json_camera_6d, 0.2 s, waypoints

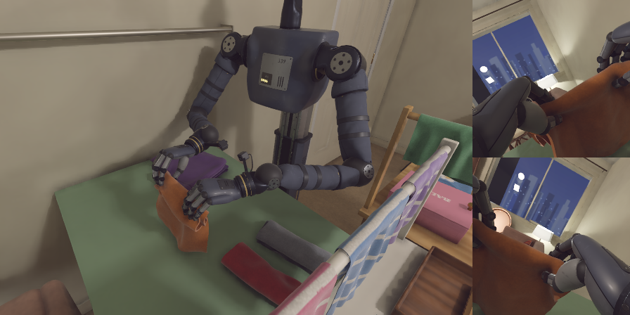R -212 74 735, -35 93 -12, -56 -32 -77, 13, tips 16 34 124, 21 63 126, 4 62 126, -12 56 122, -28 57 109. L -121 131 643, -69 66 28, 63 37 68, 8, tips 18 -32 125, 22 -57 127, 4 -54 128, -13 -48 122, -27 -49 109. Base. Camera 1441, 3 -85 -53
{"right": {"position": [-0.212, 0.074, 0.735], "rotation": [0.750, 0.200, -0.631, -0.560, -0.316, -0.766], "gripper": 0.013, "thumb": [0.016, 0.034, 0.124], "index": [0.021, 0.063, 0.126], "middle": [0.004, 0.062, 0.126], "ring": [-0.012, 0.056, 0.122], "little": [-0.028, 0.057, 0.109]}, "left": {"position": [-0.121, 0.131, 0.643], "rotation": [-0.344, -0.649, 0.679, 0.634, 0.373, 0.677], "gripper": 0.008, "thumb": [0.018, -0.032, 0.125], "index": [0.022, -0.057, 0.127], "middle": [0.004, -0.054, 0.128], "ring": [-0.013, -0.048, 0.122], "little": [-0.027, -0.049, 0.109]}, "base": [0.000, 0.000, 0.000]}

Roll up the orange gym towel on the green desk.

{"right": {"position": [-0.212, 0.074, 0.735], "rotation": [0.750, 0.201, -0.631, -0.559, -0.318, -0.766], "gripper": 0.000, "thumb": [0.016, 0.042, 0.122], "index": [0.020, 0.056, 0.124], "middle": [0.004, 0.058, 0.125], "ring": [-0.012, 0.055, 0.122], "little": [-0.027, 0.057, 0.109]}, "left": {"position": [-0.121, 0.131, 0.643], "rotation": [-0.344, -0.648, 0.680, 0.633, 0.375, 0.677], "gripper": 0.000, "thumb": [0.017, -0.054, 0.118], "index": [0.020, -0.043, 0.121], "middle": [0.004, -0.044, 0.123], "ring": [-0.012, -0.047, 0.122], "little": [-0.027, -0.050, 0.109]}, "base": [0.000, 0.000, 0.000]}
